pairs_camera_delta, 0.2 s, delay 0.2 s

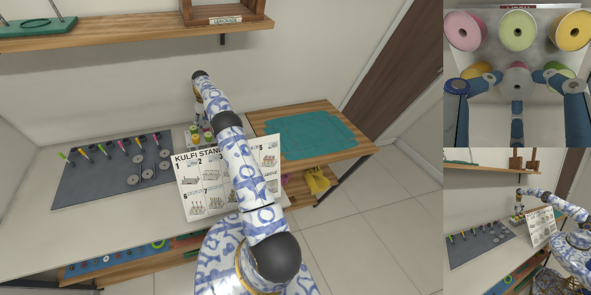R -85 -130 943, 1 61 79, -96 -21 18, 47, tips 0 -31 146, 28 16 146, -28 16 147. Base. Head -14 50. Camera 764, 0 -64 -77

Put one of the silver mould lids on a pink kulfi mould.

position x=+0 y=+4 z=+1 rotation rx=-1.9 ry=+0.2 rz=-0.2 grip=-14 thumb thumb_x=+0 thumb_y=+9 thumb_z=-2 index index_x=-11 index_y=-5 index_z=-4 middle middle_x=+11 middle_y=-6 middle_z=-4 | base forward=+0 left=+0 turn_left=+0.0
